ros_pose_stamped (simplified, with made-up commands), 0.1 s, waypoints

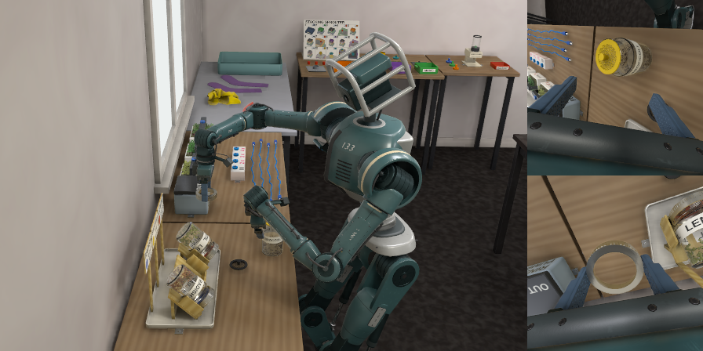R 503 -263 192, 0 0 -100, 32 95 0, 73. L 351 -70 170, -28 -60 -75, 26 70 -66, 106. Base. Camera 848 1614 1193, -26 -86 -44, -96 27 2
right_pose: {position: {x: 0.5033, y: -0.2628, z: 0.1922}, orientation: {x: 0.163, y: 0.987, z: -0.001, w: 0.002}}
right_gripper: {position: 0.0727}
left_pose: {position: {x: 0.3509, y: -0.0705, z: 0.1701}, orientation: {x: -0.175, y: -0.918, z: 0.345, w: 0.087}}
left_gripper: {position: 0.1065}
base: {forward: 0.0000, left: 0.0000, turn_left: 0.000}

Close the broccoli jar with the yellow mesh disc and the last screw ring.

right_pose: {position: {x: 0.4521, y: -0.2371, z: 0.2014}, orientation: {x: 0.010, y: 1.000, z: 0.001, w: -0.002}}
right_gripper: {position: 0.0618}
left_pose: {position: {x: 0.3529, y: -0.0692, z: 0.1421}, orientation: {x: -0.030, y: -0.909, z: 0.358, w: 0.209}}
base: {forward: -0.0003, left: 0.0002, turn_left: 0.000}
